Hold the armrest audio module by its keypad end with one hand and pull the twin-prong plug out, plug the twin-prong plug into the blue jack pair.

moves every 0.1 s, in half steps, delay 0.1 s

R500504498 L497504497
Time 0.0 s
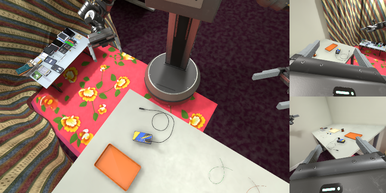C567 R448639357537507407407501463110e415671470 L579608297401507486490536593110e674625361

R500508498 L497508497
R500518498e500514508 L497518495e501524506
R497534497e498530509 L497532495e501538506
R497550497e500542510 L497548495e502552508
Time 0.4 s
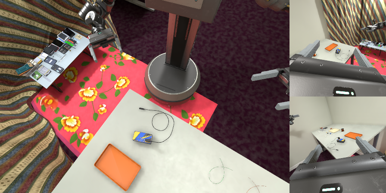C567 R449641357537507407407501463110e415672470 L579611297401507486490536593110e674626361

R497558497e507548515 L497558495e500558510
R500556498e505546513 L497556497e500556510
R500550498e503544512 L497550497e502554508
R500546498e498542509 L497546497e502550508
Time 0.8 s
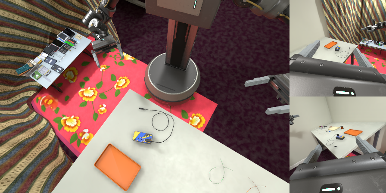C567 R448650357537507407407501463110e416681470 L579620297401507486490536593110e674636361

R500546498e498542509 L497546497e502550508
R500546498e498542509 L497546497e502550508
R500546498e498542509 L497544497e501550506
R498546498e497542507 L497544497e501550506
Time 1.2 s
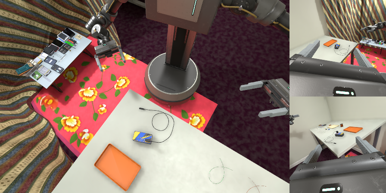C567 R449660357537507407407501463110e416690471 L579630297401507486490536593110e674645361

R498538498e491538504 L497538497e501546504
R497524497e490524502 L497524497e501534504
hold
R500504498
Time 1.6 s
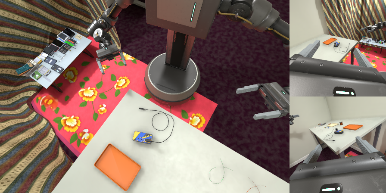C567 R448666357537507407407501463110e415698470 L579636297401507486490536593110e674653361

hold
hold
hold
R502504491502498500500 L488508492502500498500
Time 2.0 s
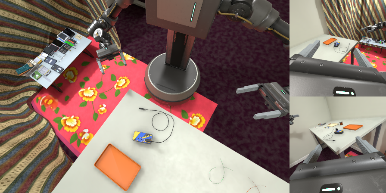C567 R448666357537507407407501463110e415698470 L579636297401507486490536593110e674653361

R504506483502496502495 L475512489503502493495
R508506472503492503500 L457518483504504491500
R511508465503490503495 L444524478506504488495
R514508460505488505500 L441528474507502486500e478480456
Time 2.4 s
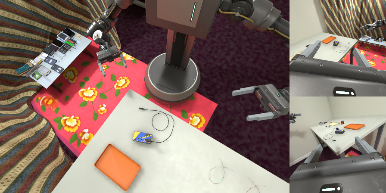C567 R450667353541509409409501459102e413698466 L574638295401512488493534594103e674648358

R515508458505488505500 L441528474507502484500e462512449
R515508458505488505500 L441528474507504484500e448530442
R514510454505486505497 L437530475507504484497e441526437
R521512440508482506500 L422536471510504479500
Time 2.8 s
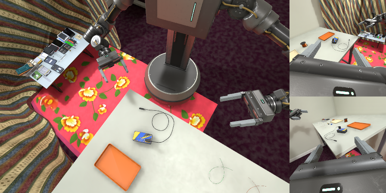C567 R453668345548513413412499452099e411696455 L562643291403523491499530595100e665650346

R526512426510478508500 L406542466511504475500
R531514417510476510500 L397546462512506473500
R530514415511476512495 L395548462512506471495
R530514415510474510500 L396546464512506471500
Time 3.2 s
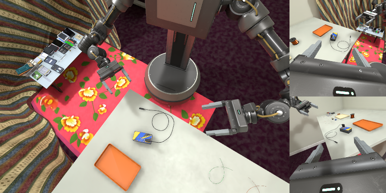C567 R459670330560521423421497439094e409690436 L543651285408539498507522597095e646652329

R529512418510474510500 L396544466512506471500e394452438
R528514416510476510500 L396546466512506473500e398438447
R528512416511476512495 L398546464510506473495e391432455
R530514415511474512500 L400548465510506473500e381432465
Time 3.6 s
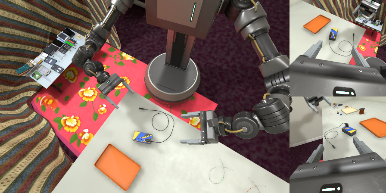C567 R465672314570531436434497425089e411680414 L522660278417556506515512598090e622643315

R529514418510476510500 L404550466511504475500e377434474
R528514422510476510500e532400407 L411558471509504477500
R526512426510478510495e537386410 L423564476506502482495
R520510434508482508500e542388423 L441564485504502489500
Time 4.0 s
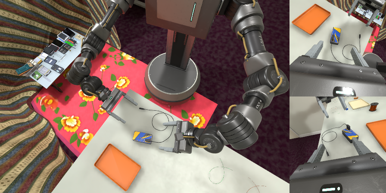C567 R471674298578540452449498414084e418662392 L504670273428568514520502598085e595630309

R514512446508488506500e549406438 L461558490503500495500
R506510462505492505500e540432460 L478544495502500498500
R503508475503496503495 L487530497500500498495
R498508484 L493518495500500500500
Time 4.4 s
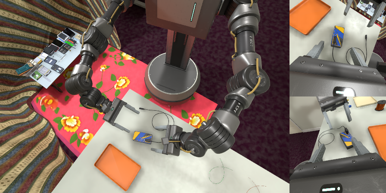C567 R475674289581544461456500410079e429640377 L497679272431571515521500598080e580630311

R497506486502500502500 L493512495
hold
hold
hold
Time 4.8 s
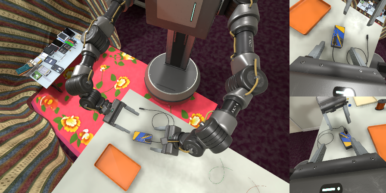C567 R475675288580545461456500410079e432637375 L497681272431571515521500598080e579631311

hold
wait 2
R498506490
R497508488 L496506491
R497508486 L496508491
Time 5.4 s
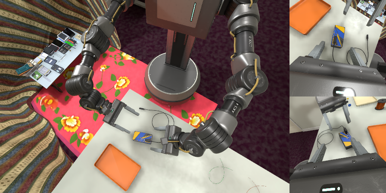C567 R474675288580545461456500410079e432637375 L497681272431570515521500598080e579631311

hold
R498506490
hold
hold
L495510495
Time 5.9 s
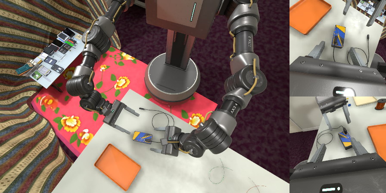C567 R475675287580545461456500410079e434636374 L496681271431570515521500598080e578631311

L491518496
L483530498
L477538499500500498492
L477538499
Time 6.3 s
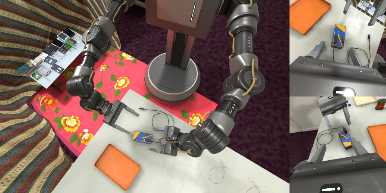C567 R475675287580545461456500410079e434636374 L496683272431570515521500598080e577632311

L480532500500500500488
L485522497
L489516496
hold
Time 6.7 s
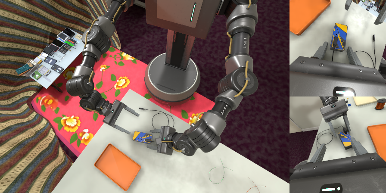C567 R475675287580545461456500410079e433636374 L491690273431571515521500598062e574635312

hold
hold
L499504494502500500460
L497504495502500500460
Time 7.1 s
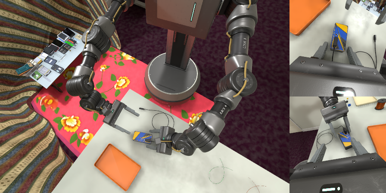C567 R475675288580545461456500410079e433636374 L491690273431571515521500598062e574636312

L497504495500500500460
L497506495500500498460
L499506494500500498490
L498506492500500500490
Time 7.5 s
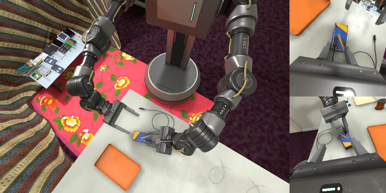C567 R475675288580545461456500410079e434636374 L491690273431571515521500598045e573635312

L496506493500500500490
hold
L497506495
hold
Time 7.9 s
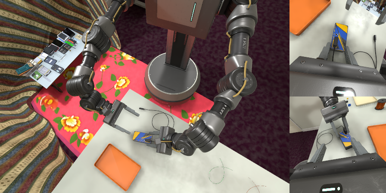C567 R475675288580545461456500410079e434636374 L491690273431571514521500598045e573635312

hold
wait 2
L496502499502504498500
L495498503502508498500
L492498512500516500500
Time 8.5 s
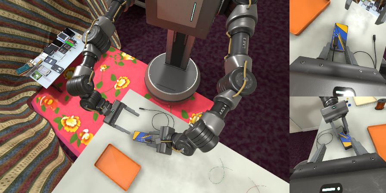C567 R475675287580545461456500410079e434636374 L491690273431571516522500598045e573635312

R496506493 L492500518500522500500
R500514492500498500500e486508509 L491504523500526500500e482476504
R506524488e489512507 L490506521500524500500e490478502
R513540485498498500500e498518502 L493510514500518500500e500488500
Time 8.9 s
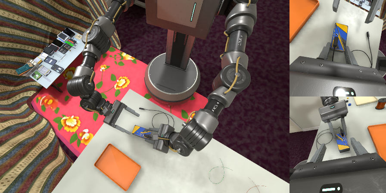C567 R475676287580545462457500410079e433636374 L490689278435571526537500593045e567631314

R520552481e513524495 L497512505500510500500e506496499
R526558478e521526493 Le515498495
R532554476500498500492e521522493 L497508495502502500500
R530542477
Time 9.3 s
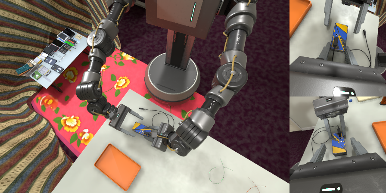C567 R480685285581545462458499409079e438640373 L490690281436571530543500591045e565630314

R522530479500500500482
R514520482
R507516486
hold
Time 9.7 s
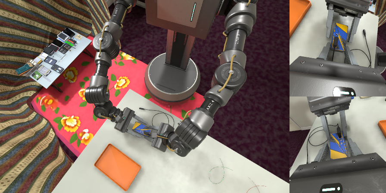C567 R484690283581545462458499409061e443642371 L490690281436571530543500590045e564630314

hold
hold
R498506490502500500460
R498506490502500500460
R498504490500500500460
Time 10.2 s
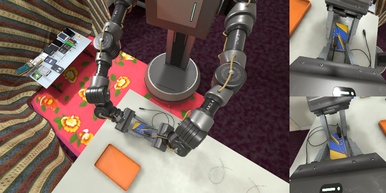C567 R485690283581545462458499409059e444643370 L490690281436571530543500590045e564630314

R498504490500500500460
R498504490500500500490
R498504490500500500490
R498504490500500500490
hold
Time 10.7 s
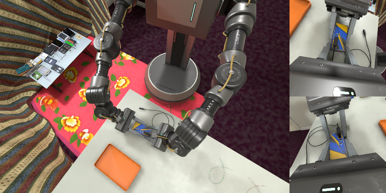C567 R485690283580546462458499409044e444643370 L490690281436571530543500590045e564630314

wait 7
R496504491
hold
hold
L498508492500500498512
hold
hold
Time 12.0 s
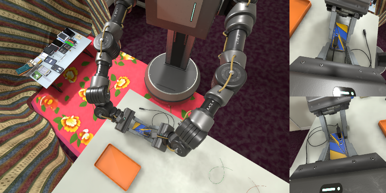C567 R485690283580546462458499409044e444642370 L490690281436571530543500590049e564630314

hold
L494502493
R498512492 L494498493
R500518490 L496490493
R500518490 L496478493
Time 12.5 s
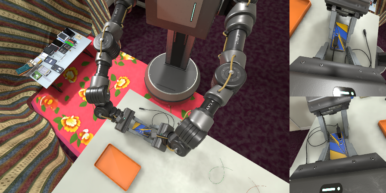C567 R484690283580546462458499409044e444643370 L489690281436571530543500590057e564630314

L496472491500500500476
L489480486
L482494484
R498518490 L480502484
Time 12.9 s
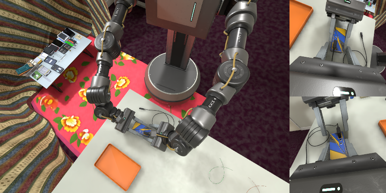C567 R485690283581546462458499409044e445642370 L489685280436571530543501590047e564626314

L486504483
hold
hold
hold
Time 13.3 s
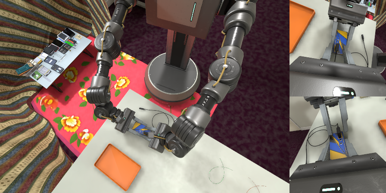C567 R485690283581546462458499409044e445642370 L487684279436571530543501590033e559626316

hold
hold
L493508489
L493510487
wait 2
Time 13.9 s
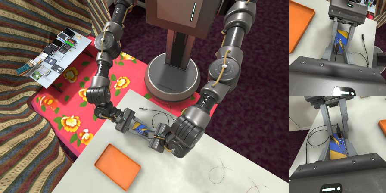C567 R485690283581545462458499409044e445642370 L487684279436571530543501590033e559626316

hold
L496506491500498500468
hold
hold
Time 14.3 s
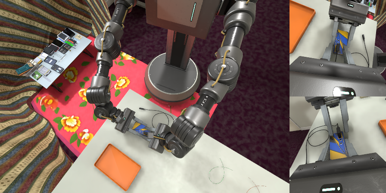C567 R485690283581545462458499409044e445642370 L487685279436571530543501590033e559626316

hold
R498518490
L493506489
hold
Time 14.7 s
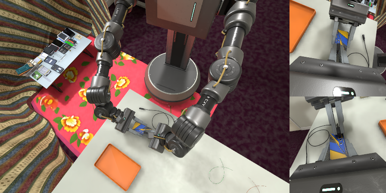C567 R485690283581545462458499409044e445642370 L487685279436571529542501591009e559626316

hold
L493500489
L493494489502500500500
L493486489
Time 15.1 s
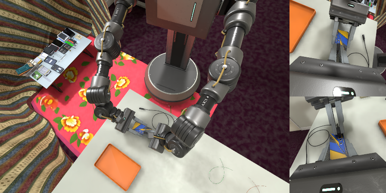C567 R485690283581545462458499409044e445643370 L487685279436571529542501591009e559626316

L494480491
L494478493
L496478493
hold
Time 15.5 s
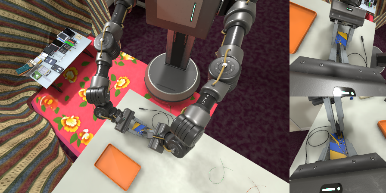C567 R484690283581545462458499409044e445643370 L486681279436571529542501591009e559624316

hold
hold
hold
L487506495
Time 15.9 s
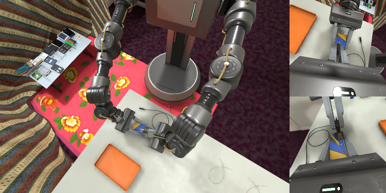C567 R485690283581546462458499409044e445642370 L487679279436571530542500591009e559623316

L477508499
L472510502500500500500
L472510502
L479512499
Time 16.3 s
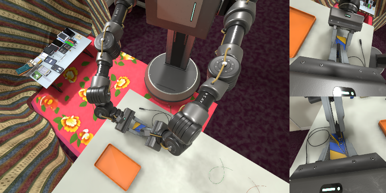C567 R485690283581546462458499409044e445642370 L483680281436571529542501591009e558623317

L487512495
L494514491
L495514489
L495514489
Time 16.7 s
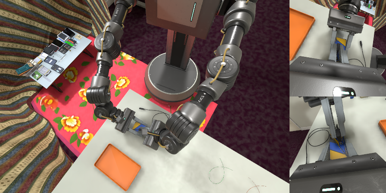C567 R485690283581546462458499409044e445642370 L481681282436571529542501591009e557624317

L494514491
hold
hold
hold
L496520491
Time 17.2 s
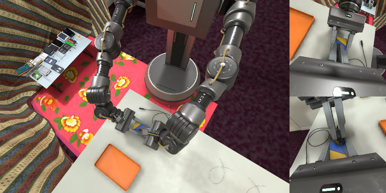C567 R485690283581546462458499409044e445642370 L481682281436571529542501591009e557625317

L496530491
L496532491500500498500e500510500
L496530491499500496500e498506500
L494534491499500494500e502506500
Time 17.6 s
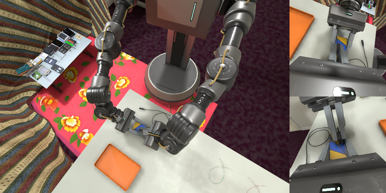C567 R485690283581546462458499409044e445642370 L481683281435570529542501591009e556626317

L495536489
L495534489501500496500
L495526489
L495518489500500498500
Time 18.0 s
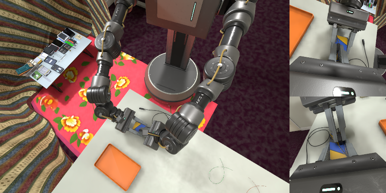C567 R485690283581546462458499409044e445643370 L481685282436571529542501591009e555627318

L495512489
L495506489502500500500
L495502489
hold
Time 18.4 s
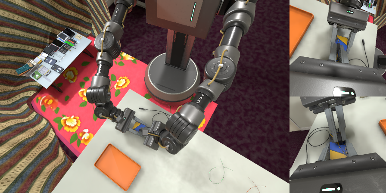C567 R485690283581546462458499409044e445643370 L481685282436571529542501591009e556627317

hold
L494502491
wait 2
R496510491 L494504491
R496506491500500500523 L494506491500500500525
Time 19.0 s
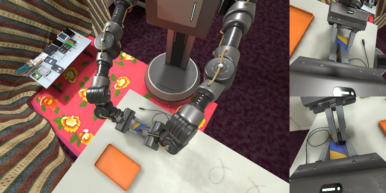C567 R485690283581545462458499409044e445643370 L481685281436571529542501591009e556627318

R496504493
hold
R498504492 L498506492502500500500
R498504490502500500512
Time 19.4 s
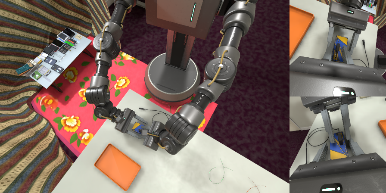C567 R484690283581545462458499409067e444643371 L481685281436571529542501591034e556626317

R492500494 L502502489
R485494497 L505492487
R474480502 L516478482
R465466508 L524464478
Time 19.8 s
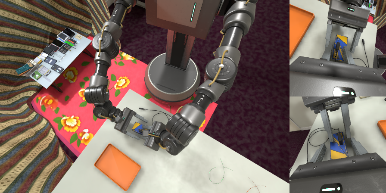C567 R484689283581546462458499409079e443642371 L482684281436571529542501591034e556626317

R458448512 L537452473
R454436512 L543444472
R456428512e446464524 L545440471e537452492
R460430513e454464523 L541442472e530454495
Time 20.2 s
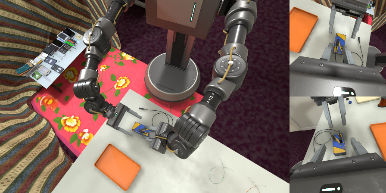C567 R476679286580546462457499410079e432637375 L489674277436571529542501591034e562619315

R469446509 L531456475e524462497
R478464503 L520474481e522472499
R489486498 L507490486e514484497
Le509490496
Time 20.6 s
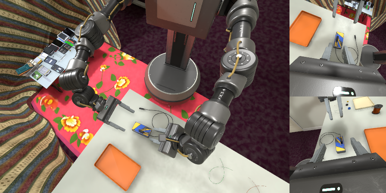C567 R470666290580546462457499409079e427631377 L497664274436571529542501591034e565613315

hold
L496504493
hold
hold
hold
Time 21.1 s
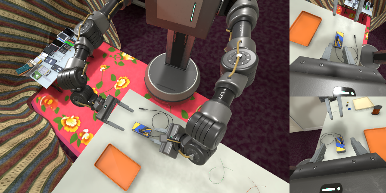C567 R469666290580546462458499409079e427630377 L497663274436571530542500591034e565612315

L498502492
R497506495
hold
hold
hold
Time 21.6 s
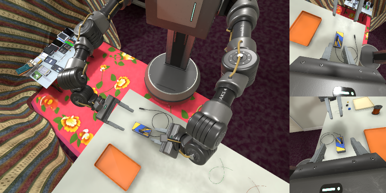C567 R469666290581546462458499409079e426631377 L498663274436571529542500591034e566612315

hold
hold
hold
hold
